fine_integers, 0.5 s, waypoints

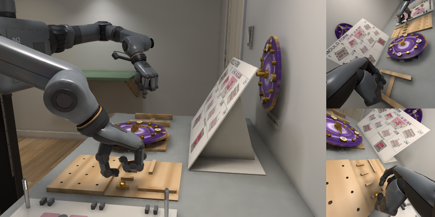R 585 -364 25, 0 0 -100, 83 56 -1, 8, tips 17 29 107, 26 64 109, 6 44 75, -13 40 67. L 507 156 101, 0 0 -100, -80 60 0, 0, tips 23 -44 81, 24 -48 124, 6 -44 75, -13 -40 67. Base. Camera 765 -876 313, -17 95 -25, 98 18 0
58548,-36421,2514,-14781,-27689,70,845,1721,2886,10719,2552,6401,10858,560,4362,7483,-1311,4027,6652,50710,15600,10086,14016,-28068,-24,0,2317,-4382,8076,2352,-4761,12399,560,-4380,7529,-1308,-4005,6715,0,0,0

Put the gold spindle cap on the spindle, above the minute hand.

58621,-36962,1320,-14758,-27721,123,890,1649,2804,10717,2582,6429,10841,560,4424,7462,-1333,4035,6591,50717,15634,10064,14014,-28065,-27,0,2316,-4410,8083,2348,-4615,12375,560,-4378,7519,-1297,-4006,6729,0,0,1
